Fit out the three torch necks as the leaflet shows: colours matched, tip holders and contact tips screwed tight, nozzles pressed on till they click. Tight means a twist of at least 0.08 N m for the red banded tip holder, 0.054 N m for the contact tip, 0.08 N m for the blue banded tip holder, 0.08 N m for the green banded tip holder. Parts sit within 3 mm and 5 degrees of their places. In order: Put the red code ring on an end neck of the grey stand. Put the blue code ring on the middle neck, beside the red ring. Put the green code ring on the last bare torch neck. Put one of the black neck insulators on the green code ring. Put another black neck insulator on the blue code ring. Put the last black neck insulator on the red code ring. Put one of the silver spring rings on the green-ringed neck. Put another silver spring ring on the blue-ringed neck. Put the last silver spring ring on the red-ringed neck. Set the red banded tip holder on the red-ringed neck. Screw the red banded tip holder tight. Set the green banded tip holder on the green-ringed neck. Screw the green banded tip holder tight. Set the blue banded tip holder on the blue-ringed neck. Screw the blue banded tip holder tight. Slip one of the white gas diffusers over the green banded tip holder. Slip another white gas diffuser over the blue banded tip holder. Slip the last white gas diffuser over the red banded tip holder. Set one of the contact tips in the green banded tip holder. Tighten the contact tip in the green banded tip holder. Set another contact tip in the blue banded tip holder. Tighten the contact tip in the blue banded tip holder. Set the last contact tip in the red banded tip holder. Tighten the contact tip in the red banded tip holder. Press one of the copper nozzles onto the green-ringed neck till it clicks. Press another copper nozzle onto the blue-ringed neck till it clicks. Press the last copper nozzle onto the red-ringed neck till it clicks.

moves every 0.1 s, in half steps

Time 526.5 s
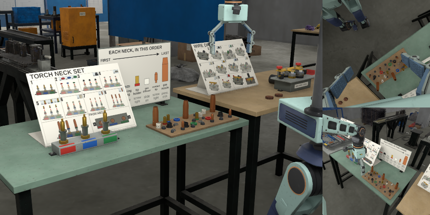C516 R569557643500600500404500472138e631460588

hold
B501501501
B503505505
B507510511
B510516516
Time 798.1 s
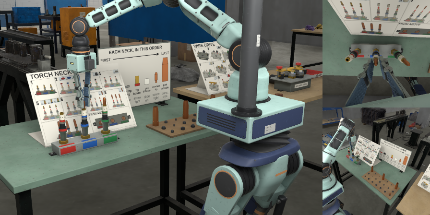C516 R430599623499600500551500586020e512499625

hold
hold
R500500500500500500480
hold
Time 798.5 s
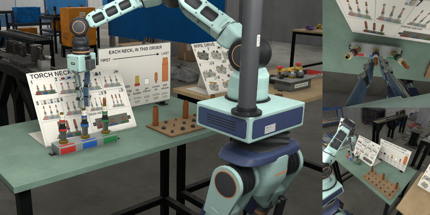C516 R430600623499600500548500588015e512500626

hold
hold
hold
hold
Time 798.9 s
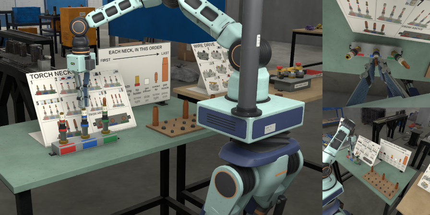C516 R430600623499600500548500588011e512500626

hold
hold
R502500501500544500500
R501500502500590500500
R501500502499606498500
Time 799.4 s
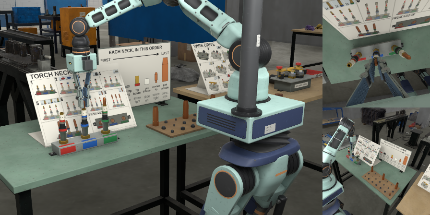C516 R430600623499600500579501561011e512498624

R500500500500610500500
R500498500502608499500
R500498500502608499500
R500498500500606500500
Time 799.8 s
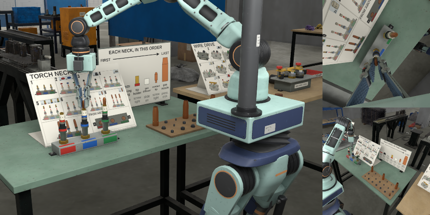C516 R430600623499600500599501483011e510496618

R500498500500606500500
R500498500500604500500
R500498500500606500500
R500498500500608500500
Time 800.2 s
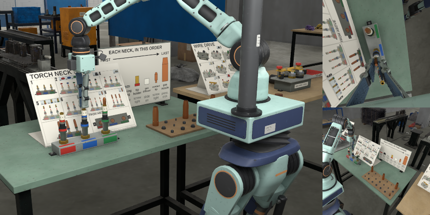C516 R430600623499600500556500417011e509494612

R500498500500606500500
R499498498500606500500
R499498498500608500500
R499498498500606500500
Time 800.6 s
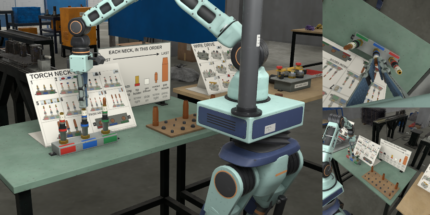C516 R430600623499600500479500402011e507492606

R499496498500604500500
R499496498500606500500
R499496498500608500500
R499496498500606500500
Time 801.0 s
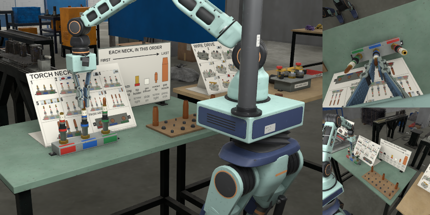C516 R430600623500600500415500447011e506492600

R499496496501608502500
R499496496501608502500
R499496496498606501500
R499496496498606501500
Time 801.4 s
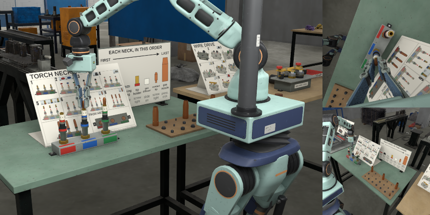C516 R430600623500600500403500524011e504493594

R499496496501606502500
R499496496501608502500
R496496495500602500510
R496496495500560500509
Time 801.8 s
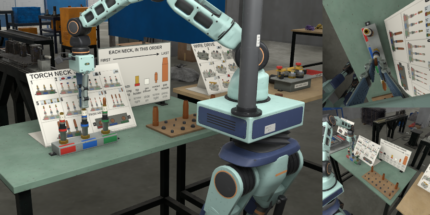C516 R430600624500600500446500584011e502494589

hold
R497496497501502502500
hold
R499496496
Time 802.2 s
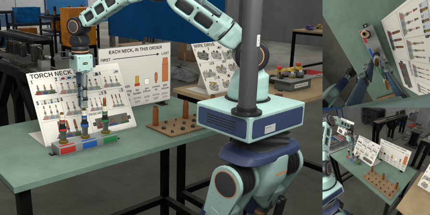C516 R430600623499600500449499586020e502494587

R502502499500492500500
R502502501499456498500
R502502501499418498500
R501500502500400500500
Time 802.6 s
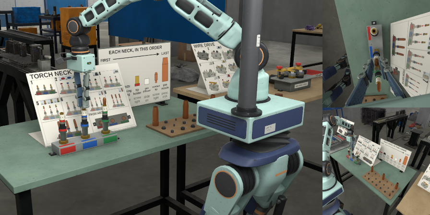C516 R430600623500600500419500558020e503494590

R501500502500398500500
R501500502500398500500
R501500502500398500500
R500500500500398500500
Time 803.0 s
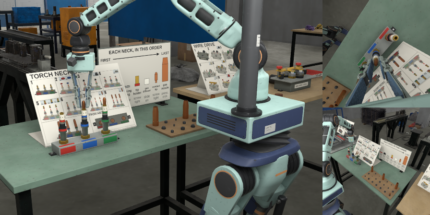C516 R430600623499600500401499485020e505492596

R500500500500398500500
R500500500500398500500
R501500502499398498500
R501500502499400498500
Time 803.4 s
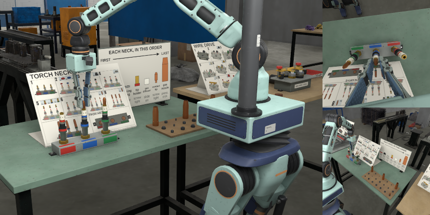C516 R430600623500600500440500420020e506492601

R500502500500398500500
R502500499500398500500
R502500499500398500500
R500500500500398500500
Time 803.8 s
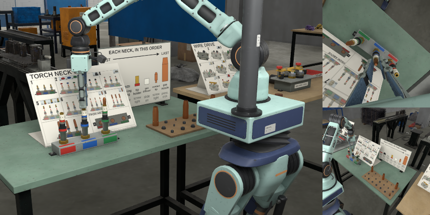C516 R430600623499600500512500401020e508493607

R501502502500400500500
R501500502500398500500
R500500500500398500500
R500502500500398500500
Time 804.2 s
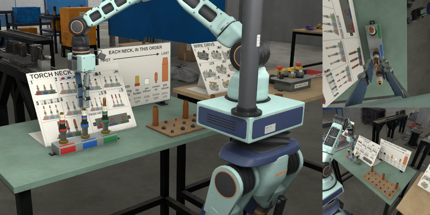C516 R430600623499600500578501438020e509494613

R500502500500400500500
R500500500500400500500
R501500502500396500500
R501500502500400500500
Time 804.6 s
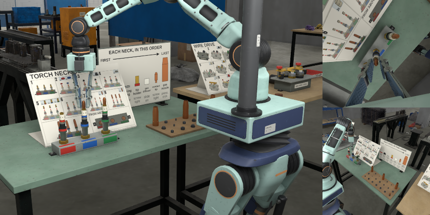C516 R430600623499600500600501509020e511496619

R500500500500398500500
R502500499500398500500
R502502499500396500500
R500502500500398500500
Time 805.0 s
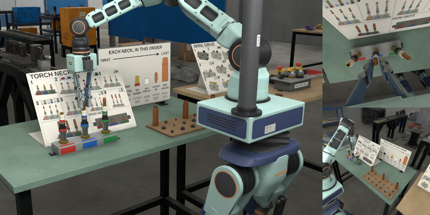C516 R430600623499600500564500577020e512498624

R500500500500406500500
R500500500500442500500
R500500500500480500500
hold
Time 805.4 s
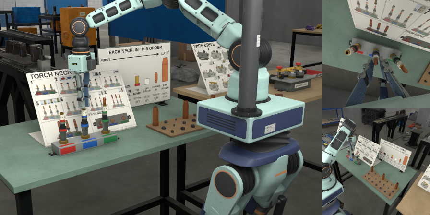C516 R430600623499600500533500594020e512500627

R500500500500502500480
hold
R500500500500500500500
hold
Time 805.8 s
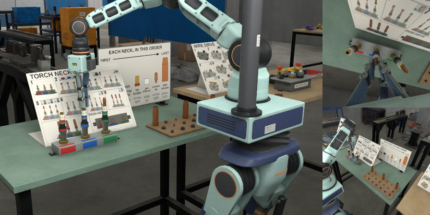C516 R430600623499600500533500594011e512500627

hold
hold
hold
hold
R501500502500546500500
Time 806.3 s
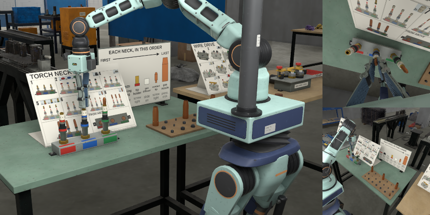C516 R430600623499600500533500594011e512500627

R501500502500592500500
R501500502502608499500
R501500502502610499500
R501498502500610500500
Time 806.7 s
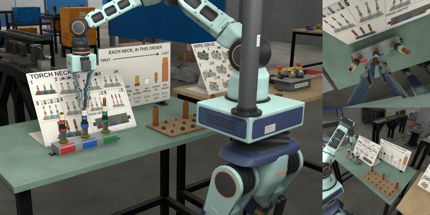C516 R430600623499600500589501547011e511497622

R501498502500610500500
R501498502502614499500
R501498502502612499500
R501498502500612500500
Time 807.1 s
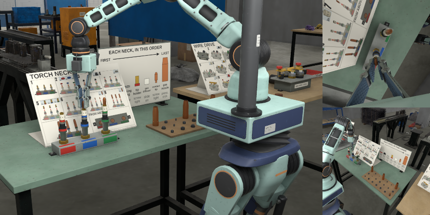C516 R430600623499600500594501467011e510495616

R501498502500612500500
R501498502501610498500
R500498500501612498500
R502498499500612500500
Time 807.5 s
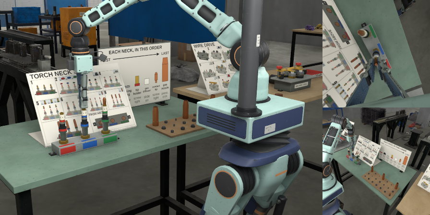C516 R430600623500600500538500407011e508494610

R502498499500608500500
R502498499500610500500
R501496498500608500500
R501496498500610500500
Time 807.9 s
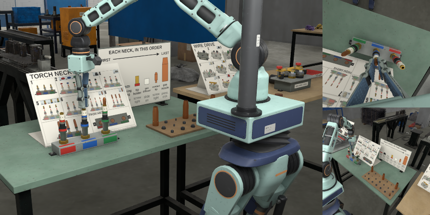C516 R430600623499600500458500409011e507492604

R501496498500610500500
R501496496500610500500
R499496496500608500500
R499496496500610500500
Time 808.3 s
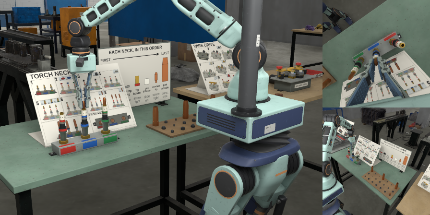C516 R430601624500600500404500471011e505493597

R498496494500608500500
R498496494498610501500
R498496494499608502500
R498496494501608502500
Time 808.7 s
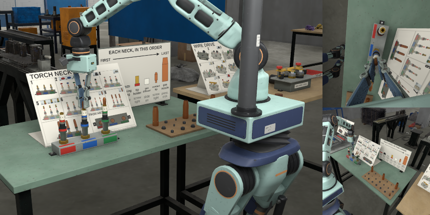C516 R431601624500600500414500551011e503493592

R496496495500600500510
R496496495500562500509
R496496495501522502500
hold
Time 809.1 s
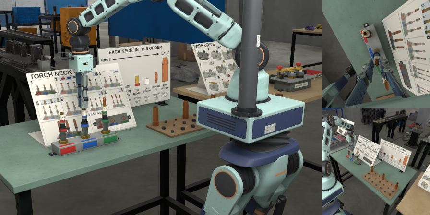C516 R430600623500600500447500585020e502494588

R500500500500492500500
R500500500500456500500
R500500500500420500500
R501500502500402500500
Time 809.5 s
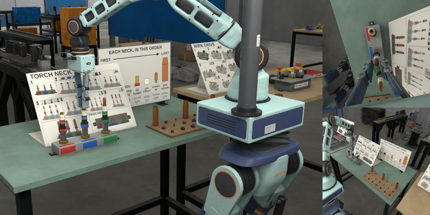C516 R430600623499600500424500565020e503493590

R500500500500398500500
R500502500500398500500
R501502502500398500500
R501500502500396500500
